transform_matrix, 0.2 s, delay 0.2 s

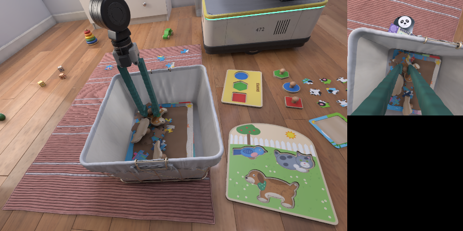R 612 802 91, -5 3 -100, -99 -10 4, 24. Camera 388 1301 634, 15 -64 -75, -99 -7 -13
matrix: 0.098 -0.994 -0.045 0.612 -0.994 -0.100 0.032 0.802 -0.036 0.042 -0.998 0.091; gripper: 0.024

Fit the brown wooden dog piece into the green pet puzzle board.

matrix: 0.083 -0.962 -0.262 0.621 -0.979 -0.129 0.161 0.795 -0.188 0.243 -0.952 0.106; gripper: 0.001
